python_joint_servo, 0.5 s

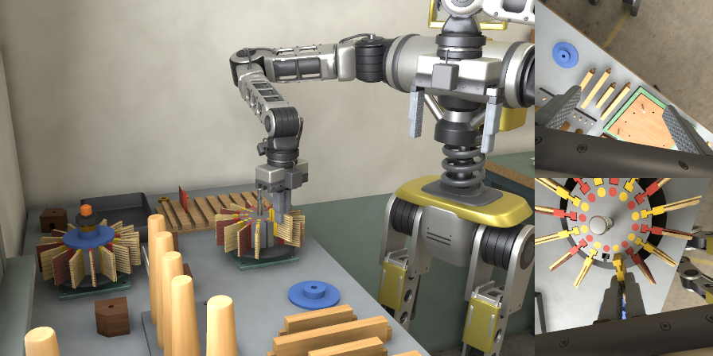R joints 82 57 -102 121 -104 77 158, 356 -213 115, 0 0 -100, -100 3 0, 6. L joints 119 46 -94 113 -65 98 -112, 369 164 367, 0 0 -100, 0 100 0, 110. Torso joints 490. Base. Camera 1144 577 585, -65 -69 -32, -73 69 0
right.servo_j([1.433, 0.992, -1.780, 2.116, -1.808, 1.336, 2.758])
right.gripper.move(0.006)
left.servo_j([2.072, 0.797, -1.639, 1.966, -1.134, 1.703, -1.953])
left.gripper.move(0.110)
torso.move(0.490)
base.move(0.000, 0.000, 0.000)

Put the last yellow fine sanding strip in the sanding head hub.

right.servo_j([1.398, 0.971, -1.833, 2.079, -1.865, 1.269, 2.763])
right.gripper.move(0.000)
